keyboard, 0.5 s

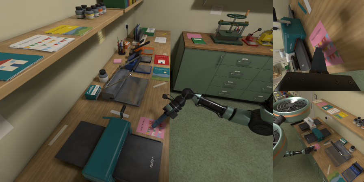R 108 596 393, -68 64 -36, 57 77 30, 0. Camera 616, 1 66 75, 100 -2 0

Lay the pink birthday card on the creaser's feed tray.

> a1 f9
